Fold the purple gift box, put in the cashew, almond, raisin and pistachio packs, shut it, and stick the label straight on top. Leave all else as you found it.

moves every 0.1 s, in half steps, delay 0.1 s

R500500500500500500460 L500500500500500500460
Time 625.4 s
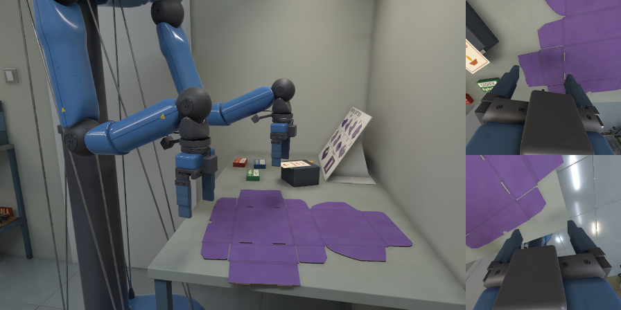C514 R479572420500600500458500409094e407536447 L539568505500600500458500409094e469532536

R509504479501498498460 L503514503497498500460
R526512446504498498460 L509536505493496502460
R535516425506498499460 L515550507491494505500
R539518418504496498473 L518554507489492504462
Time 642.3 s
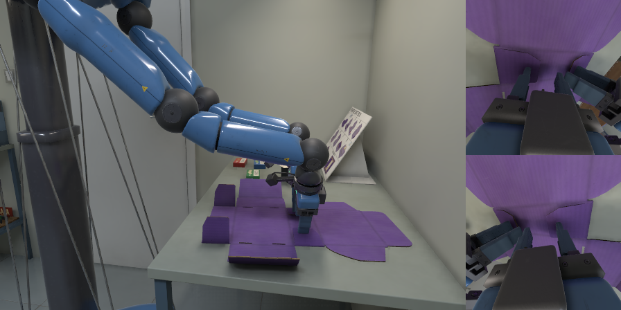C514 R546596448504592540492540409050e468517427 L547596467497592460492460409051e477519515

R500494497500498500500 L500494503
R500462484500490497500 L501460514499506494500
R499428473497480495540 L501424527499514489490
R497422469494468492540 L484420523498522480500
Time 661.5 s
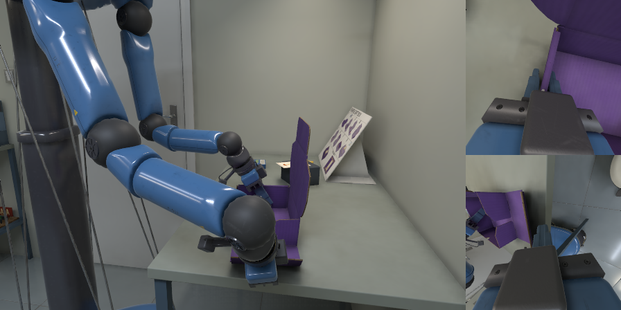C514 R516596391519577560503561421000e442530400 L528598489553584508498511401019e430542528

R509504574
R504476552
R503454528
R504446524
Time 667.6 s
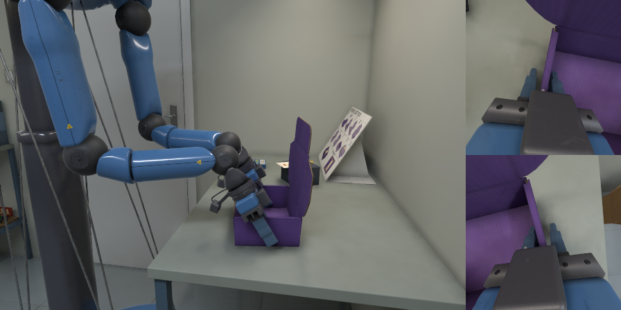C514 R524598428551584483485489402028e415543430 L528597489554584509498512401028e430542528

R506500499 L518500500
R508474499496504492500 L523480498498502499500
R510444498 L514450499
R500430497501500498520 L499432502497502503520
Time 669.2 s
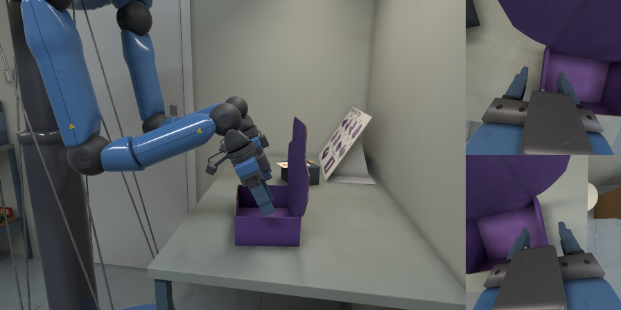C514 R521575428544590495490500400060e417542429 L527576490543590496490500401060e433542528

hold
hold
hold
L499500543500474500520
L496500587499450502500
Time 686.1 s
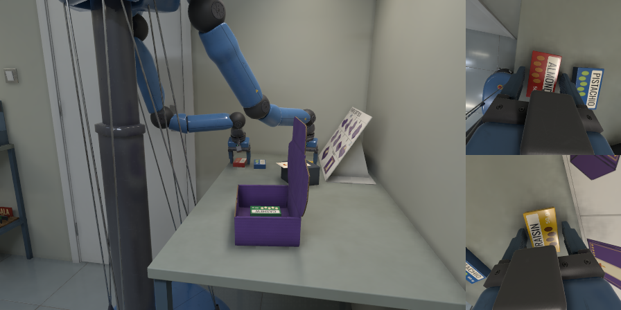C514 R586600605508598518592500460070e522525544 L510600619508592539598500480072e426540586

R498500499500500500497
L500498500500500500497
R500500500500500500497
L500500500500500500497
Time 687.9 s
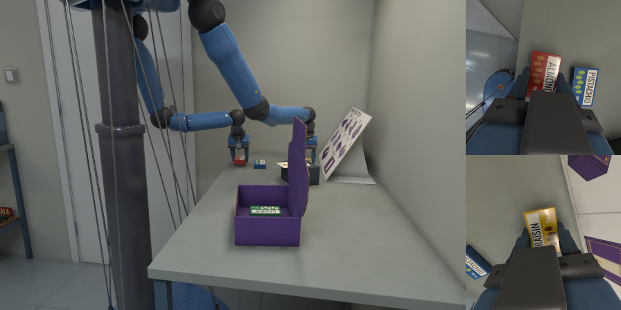C514 R586594605509598519592500461054e521526543 L510593619508591540598500480054e426540586

R471410476500504500500 L460410521499518502500
R450436457500508500500 L438436535499528502500
R434460441500510500500 L421462544499538502500
R427480435500512500500 L411478549499542502500
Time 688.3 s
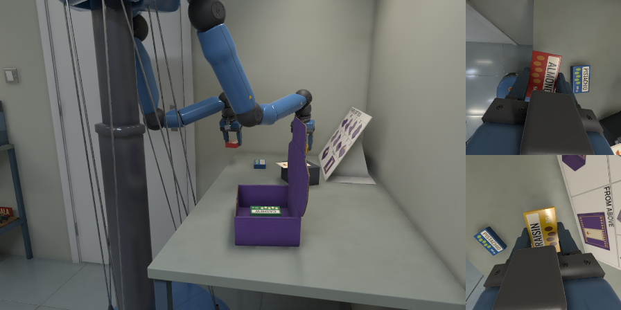C514 R578578598509598519590500457054e514531537 L500577625514592537593500463054e418542586

R423490432500512500500 L410486550499542502500
R422496431500512500500 L410488550499542502500
R425496431499510502500 L416490545499540502500
R425496431499510502500 L449494528500524500500
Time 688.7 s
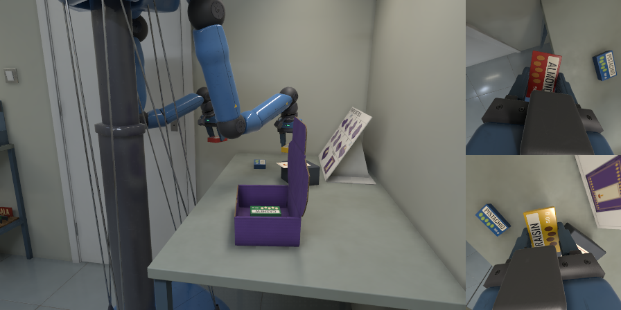C514 R561576584511598518586499449054e499540524 L480573636525593529576500436054e401543582

R425496431500512500500 L484498510502508501500
R423498430500512500500
R425496431499512502500
R423496432499512502500
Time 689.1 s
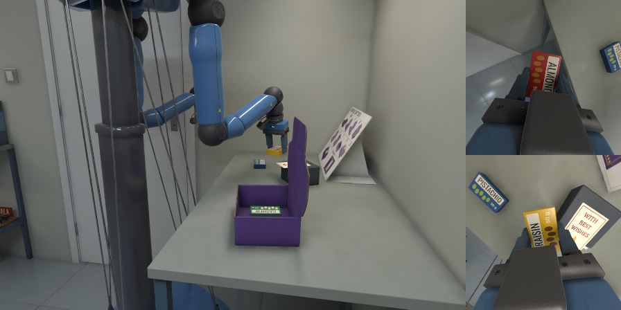C514 R545575569513598517581499442054e483543510 L476573638526593527571500430054e398543580

R423496432500512500500
R423496432500510500500
R423496432500510500500
R426496432499512502500
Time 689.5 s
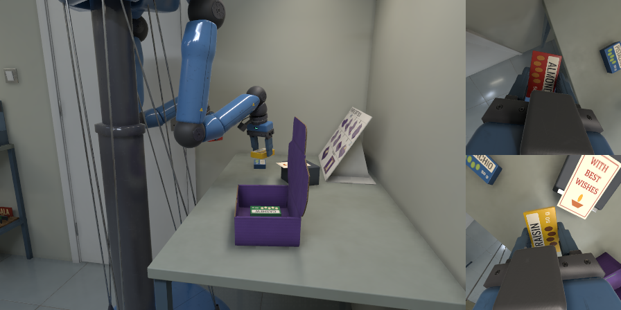C514 R528574554514598516576499435054e466541495 L476573638526593527572500430054e398543580

R432496437499512502500
R456498462
hold
R500500500
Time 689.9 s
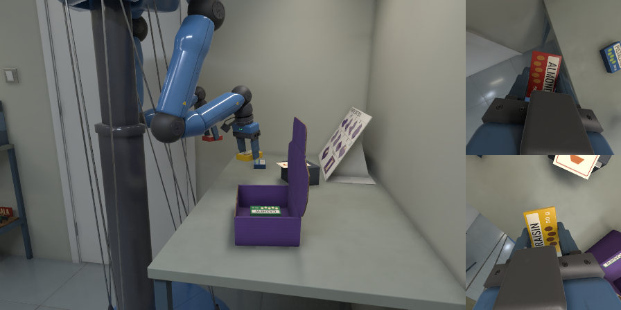C514 R516573543515598514572499430054e452534480 L476573638526593527572500430054e398543580

hold
hold
L498498499
hold
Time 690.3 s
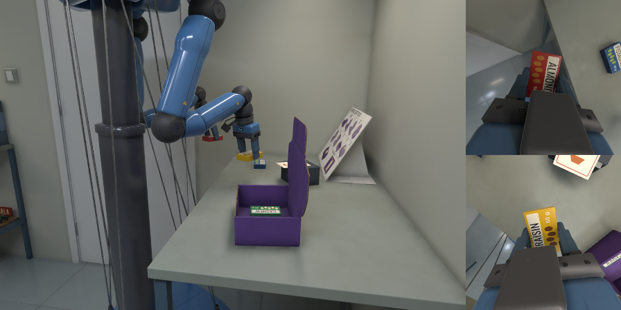C514 R516573543515598514572499430054e452534480 L476573638526593527572500430054e398543580

R500498497
hold
R500500500
hold
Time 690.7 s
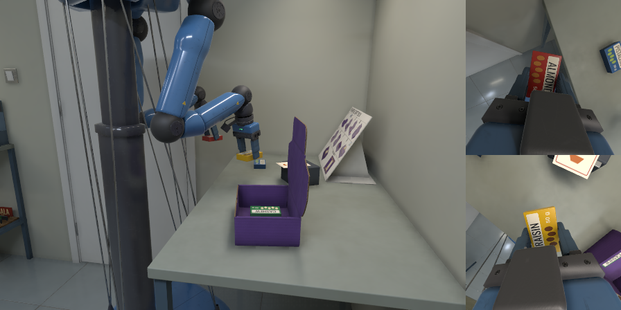C514 R516573543515598514572499430054e452534480 L476573638526593527572500430054e398543580

hold
B499499498
B496497490
B491495480
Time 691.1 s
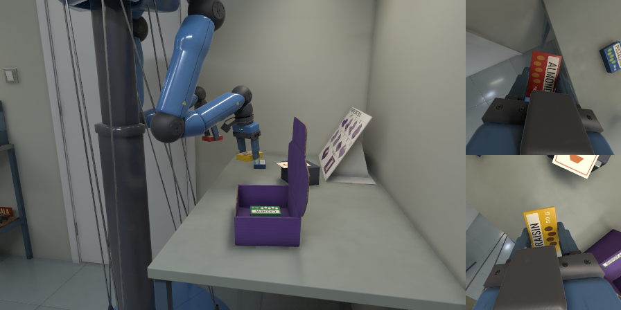C514 R516573542515598514571499430054e452534480 L477573638526593527571500430054e398543579

B486493470
B481490460
B477488451
B474487443
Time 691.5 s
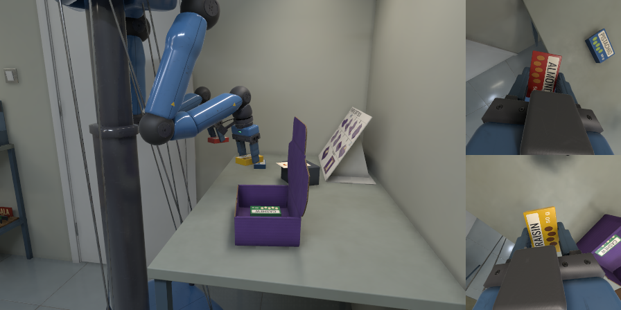C514 R515573526516598512564499423054e446534472 L485573625529593524564500423054e400543576

B472486437
B469484431
B466483426
B465483423
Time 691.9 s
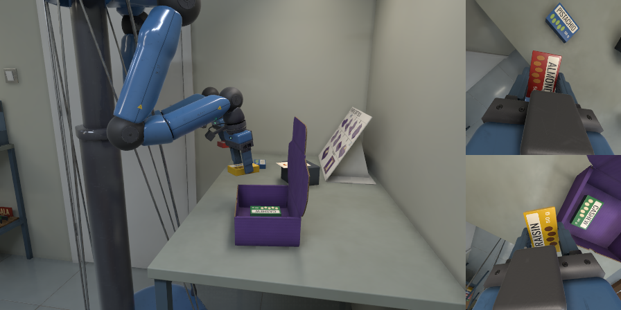C514 R507573495518598509547499412054e429534457 L498573598533593518547500412054e405543567

R497498497501500498500 B464483421
B464483421
B465483423
B466483426
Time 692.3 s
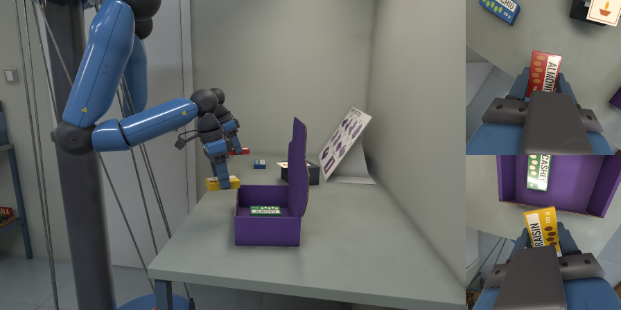C514 R490573460520598505525500403054e405534442 L505573562536593510524500403054e408543555

B468484429
B471486435
B474487441
B477488449
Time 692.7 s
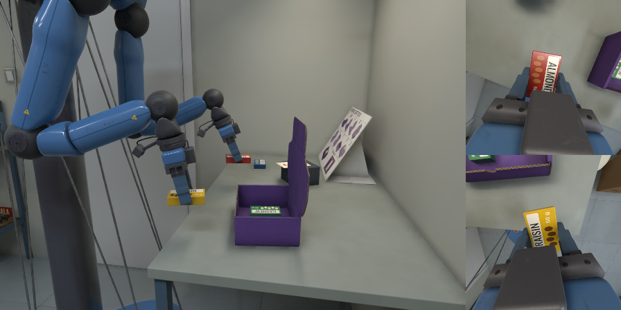C514 R468573435521598501504500400054e380534435 L505573531538593502504500400054e408543544

B481490457
B485492467
B490494477
B495497488
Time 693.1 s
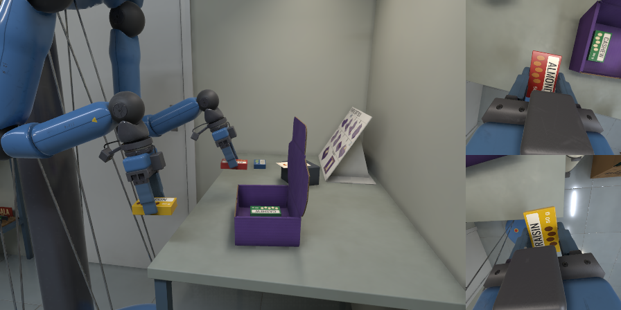C514 R453573422521598498492500400054e365534433 L501573514538593497491500400054e407543538

hold
hold
hold
hold
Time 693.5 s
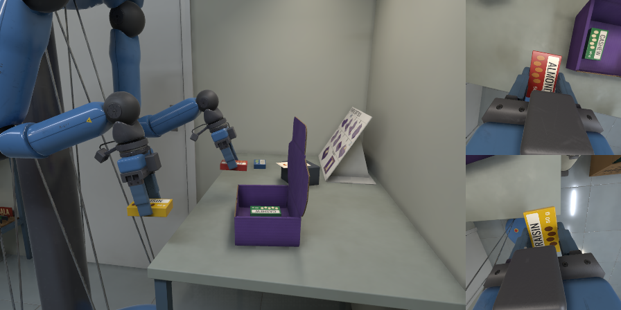C514 R452573421521598498490500400054e362534432 L501573512537593496490500400054e406543537

hold
R529498516501500493500 L500488456
R560498534500500487500 L507482415501498498500
R576500539499500486500 L518488399
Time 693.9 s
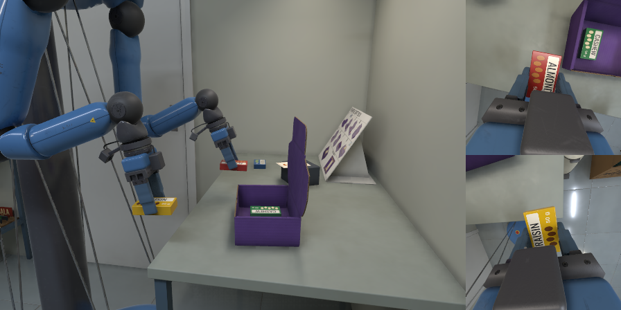C514 R456573424524597498490500400054e364534431 L501571506538592497490500400054e408543536

R578500538499500486500 L524496398498498499500
R574498539500500484500 L530500400
R565496537500500484500 L531504404498498499500
R539496524500500490500 L533508406
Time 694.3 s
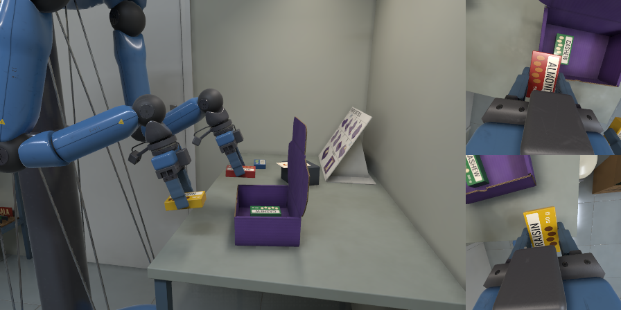C514 R473573432535594496490500400054e374539424 L507571484539592498492501400054e420543530

L535510407
L537510407498498499500
R498500499 L539510405
L537510407500498497500
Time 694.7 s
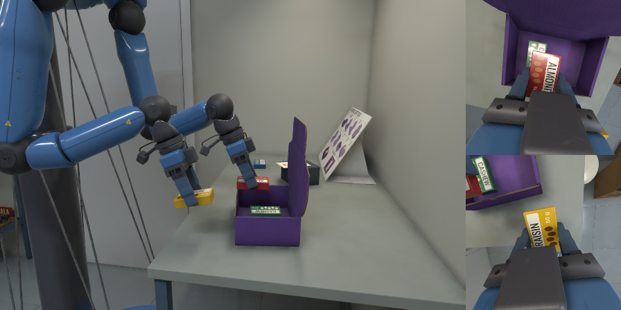C514 R476573434537593496490500401054e378540423 L515573463540592498494501400054e432539518

L537510414
L522506448498500499500
L505500484
hold
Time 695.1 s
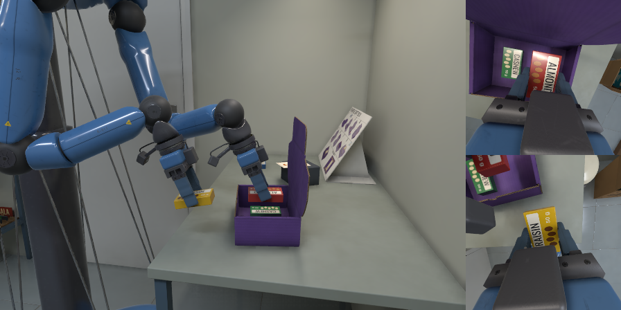C514 R476573434537593497490500400054e378540423 L521575448540591499495501400054e441534506

hold
hold
hold
R501500498 L503502500
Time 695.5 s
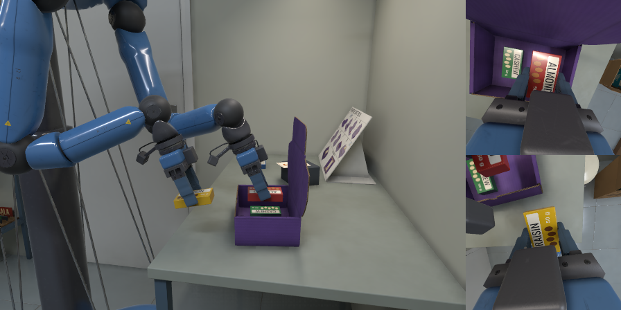C514 R476573434537593497490500400054e378540423 L521575449541591498495500400054e441534506

R503500500
hold
R500498500 L500498500
hold
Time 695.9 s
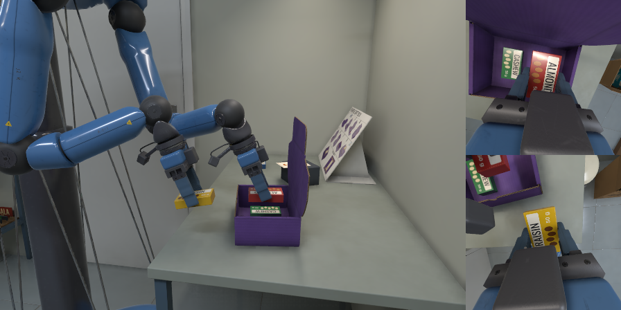C514 R476573434537593497490500400054e378540423 L521576448541591498495500400054e441534506

hold
L504540495
L506582492
L505596494
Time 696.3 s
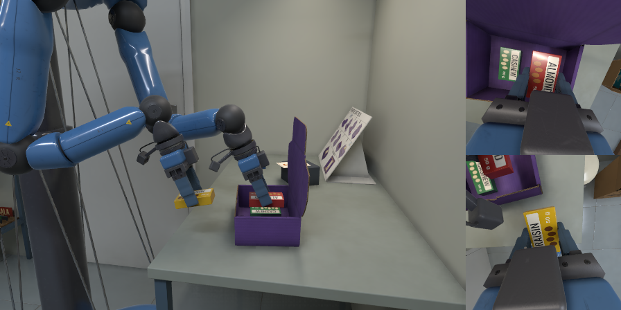C514 R476573434537593497490500400054e378540423 L522582448540591498495500400054e442533506

L503590497498500499514
L500564500
L499532502
L499510502
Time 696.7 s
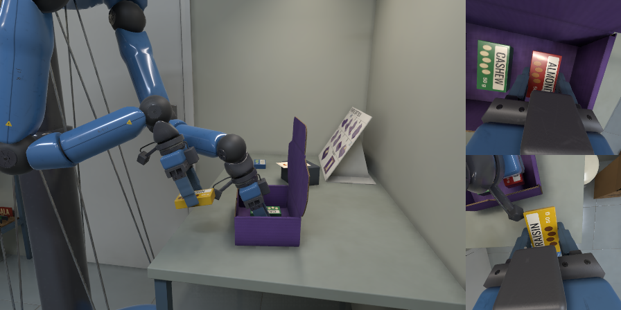C514 R476573434537593497490500400054e378540423 L522598447541591498495500400058e442533505

hold
hold
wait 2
R497500500 L500456500
R494498501 L500414503500500500512
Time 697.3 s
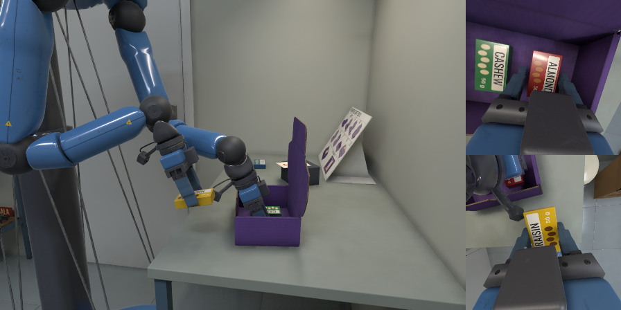C514 R476573434537593497490500400054e378540423 L522599447541591498495500400068e442533505

L502404523500494500500
L502416548502488501500
R500500500 L503446575502480501500
L507474596500474500500
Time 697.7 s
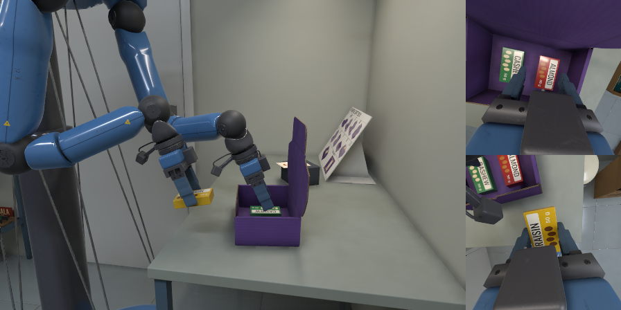C514 R476573434537593497490500400054e378540423 L523580452541591499499500400068e441534508

L507490606500472500500
L507496609500472500500
L505498608500472500500
L505498605500472500500
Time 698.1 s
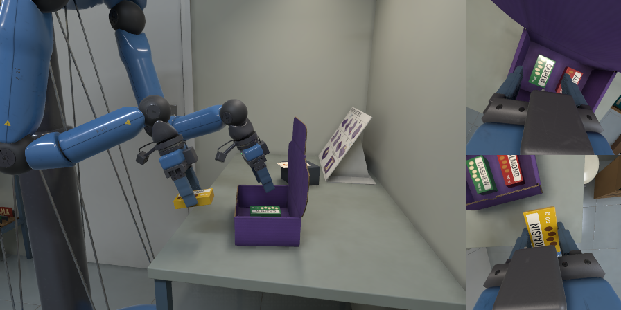C514 R476573434537593497490500400054e378540423 L524577474540591507519499402080e437538517

L505498605503472500500
L507498606503472500500
L507500606500472500500
L505500605500472500500
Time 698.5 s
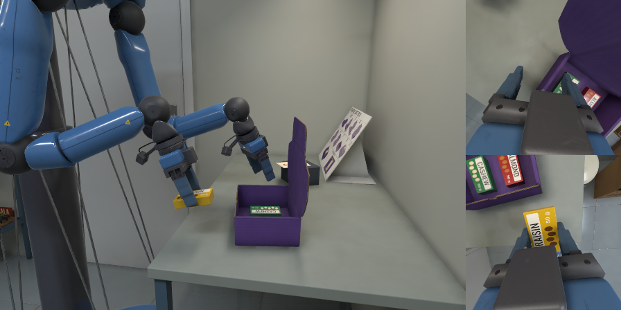C514 R476573434537593497490500400054e378540423 L525576498538591516539500408080e434540524

L505498605502472501500
L505498605502472501500
L503500603501474498500
L503498603501474498500
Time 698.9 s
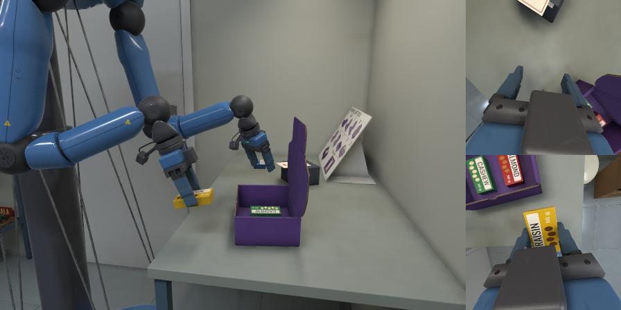C514 R476573434537593497490500400054e378540423 L527576521533592523558500418080e433541529

L505498605500472500500
L507498606500472500500
L506498603502472501500
L505498602503472500500
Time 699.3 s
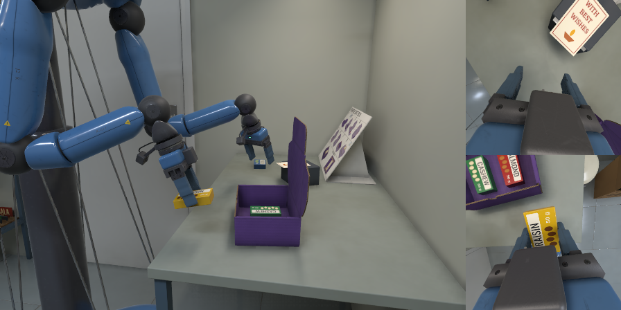C514 R476573434537593497490500400054e378540423 L528576544528592529573499432080e434541533

L503498603501472498500
L503498603500472500500
L503498603502474501500
L503498603502474501500
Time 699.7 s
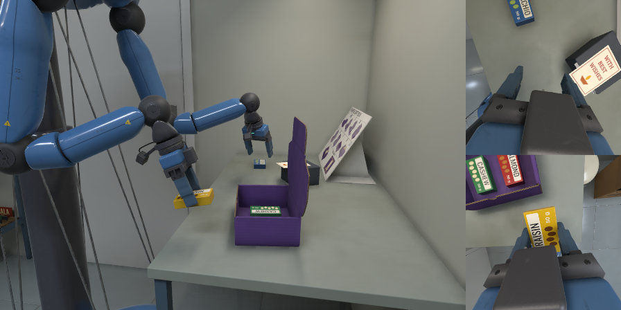C514 R476573434537593497490500400054e378540423 L529576567521592534586499449080e439539538

L503498603501472498500
L505498602501472498500
L505498602500472500500
L503496603500472500500
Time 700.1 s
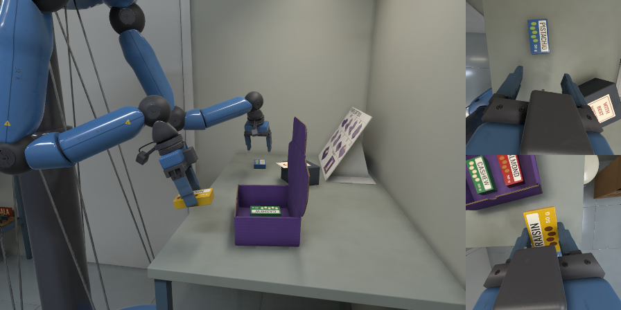C514 R476573434537593497490500400054e378540423 L530576590513591538595500468080e446536545

L503498603500474500500
L503498595502476501500
L502498558503484500500
L500498518501494498500
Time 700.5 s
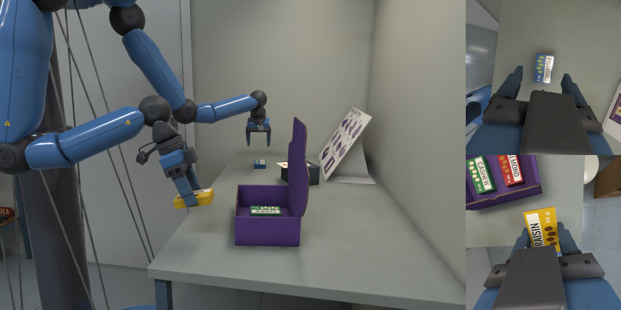C514 R476573434537593497490500400054e378540423 L531576612505592540599500487080e456530555

hold
hold
hold
hold
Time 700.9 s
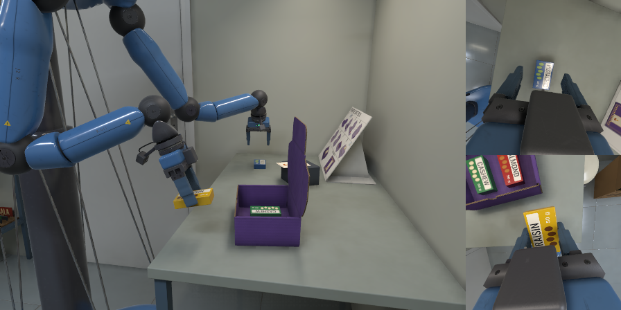C514 R476573434537593497490500400054e378540423 L531575615504591540600500490080e457529556

L500500500
R500498503
hold
hold
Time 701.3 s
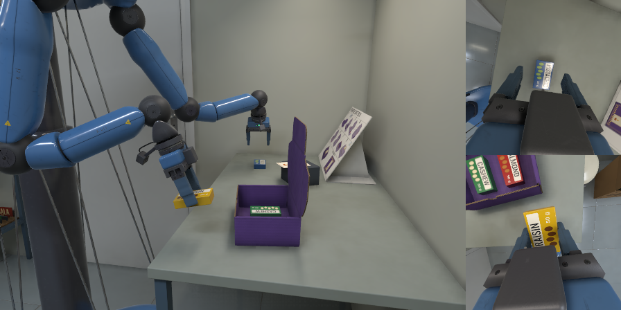C514 R476573434537593497490500400054e378540423 L531576615504591541600500490080e457529556

hold
R535502511499498504500 L507540488500498500497
R570504521499498507500 L512584479500496500496
R588504525501498508500 L511602483
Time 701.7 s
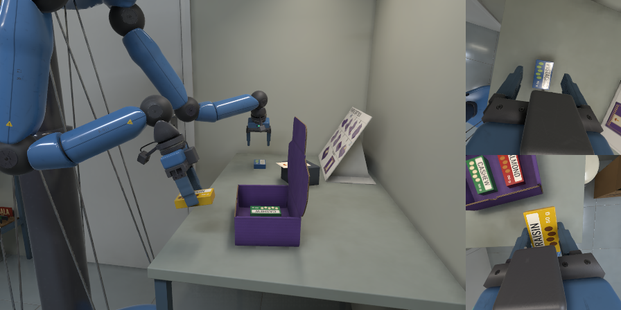C514 R478573435536593497491500400054e382541424 L531579613504591541600500491080e457529556

R589506524500498510500 L506596492
R585504523500498510500 L500566497
R581502524501498508500 L498530499500500500497
R581502524501498508500 L499508502
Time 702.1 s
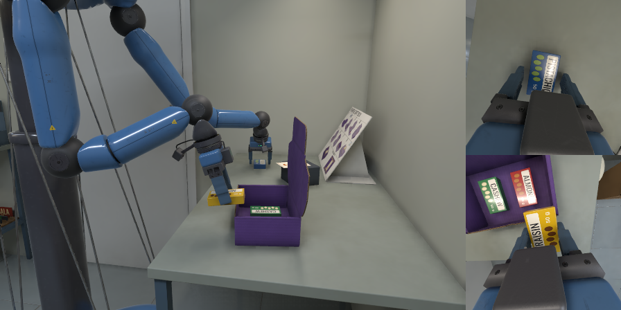C514 R498575440529596497492499400054e406543428 L533598611503591541600500492076e459528555

R582502523501498508500 L498500499498500499497
R583502521501498508500
R578504522502498507500 L500500500500500500497
R548502514502498504500
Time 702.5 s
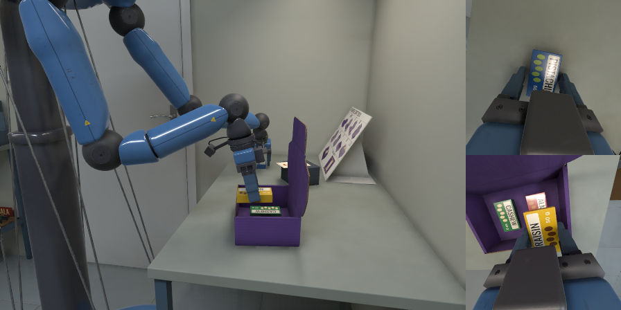C514 R516575445522597498494499400054e427540432 L532599611503591540600500492070e459527556

R515498504 L500500500500500500497
hold
L497496500500500500497
hold
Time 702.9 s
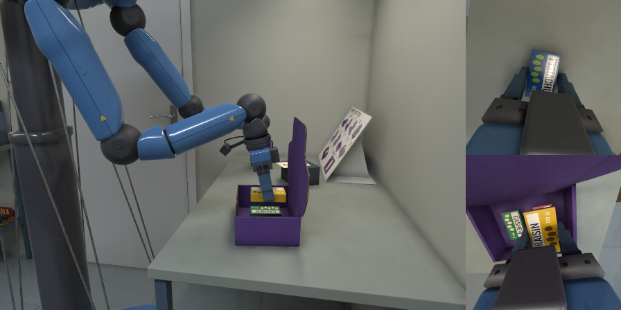C514 R522576447520598499494500400054e434537433 L533600611503591540600500492064e460527556

L500500500500500500497
hold
L500500500500500500497
hold
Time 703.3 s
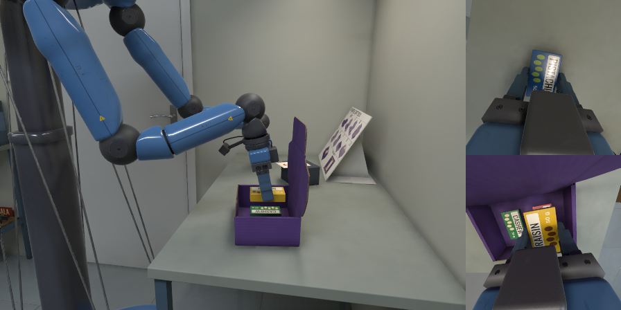C514 R522576447521598499495500400054e434537433 L533600611503591540600500492058e460527556

L498498499500500500497
hold
R500502500 L500494500
R500528500 L500460500
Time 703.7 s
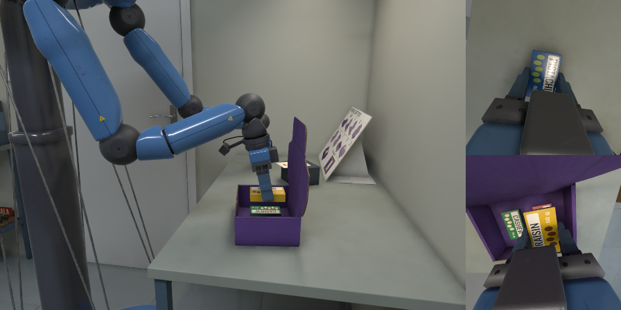C514 R522576447521598499494500400054e434537433 L532600611503591540600500492054e460527556

R498558499 L498420499
R497572497 L498404483500506500500
R498570499500500500514 L495412462500512500500
R498550499 L493436435500520500500
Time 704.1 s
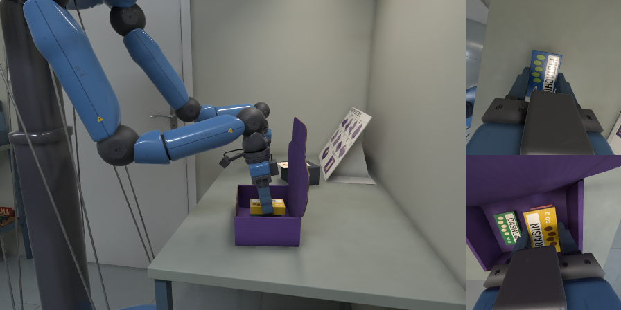C514 R522586447520598499495500400054e432538433 L532586610504591540600500490054e457530554

R500528500 L491464413500528500500
R500512500 L491484400502532501500
L491492397502532501500
L488494397499532502500
